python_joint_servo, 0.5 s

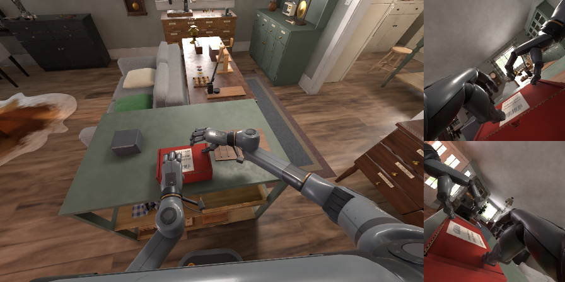R joints 27 36 -48 79 -39 41 77, 542 26 123, 16 69 -71, 15 69 70, 47, tips 18 11 125, 26 74 125, 6 74 124, -15 74 121. L joints -24 20 -39 116 -87 -41 92, 455 103 129, 74 6 -67, -67 -6 -74, 44, tips 16 -13 125, 26 -73 125, 6 -73 125, -15 -73 121. Torso joints 699. Base. Head -4 50. Camera 126 -4 650, 64 -5 -77, -7 -100 0
right.servo_j([0.469, 0.632, -0.833, 1.378, -0.687, 0.710, 1.336])
right.gripper.move(0.047)
right.move_thumb(0.018, 0.011, 0.125)
right.move_index(0.026, 0.074, 0.125)
right.move_middle(0.006, 0.074, 0.124)
right.move_ring(-0.015, 0.074, 0.121)
left.servo_j([-0.424, 0.356, -0.681, 2.027, -1.521, -0.717, 1.612])
left.gripper.move(0.044)
left.move_thumb(0.016, -0.013, 0.125)
left.move_index(0.026, -0.073, 0.125)
left.move_middle(0.006, -0.073, 0.125)
left.move_ring(-0.015, -0.073, 0.121)
torso.move(0.699)
base.move(0.000, 0.000, 0.000)
head.move(-0.069, 0.873)

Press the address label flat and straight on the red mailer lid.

right.servo_j([0.361, 0.784, -0.721, 1.563, -0.648, 0.683, 1.372])
right.gripper.move(0.075)
right.move_thumb(0.016, 0.000, 0.123)
right.move_index(0.027, 0.086, 0.124)
right.move_middle(0.006, 0.086, 0.124)
right.move_ring(-0.016, 0.086, 0.121)
left.servo_j([-0.535, 0.572, -0.440, 2.213, -1.359, -0.512, 1.663])
left.gripper.move(0.062)
left.move_thumb(0.017, -0.008, 0.123)
left.move_index(0.027, -0.086, 0.125)
left.move_middle(0.006, -0.086, 0.125)
left.move_ring(-0.016, -0.086, 0.121)
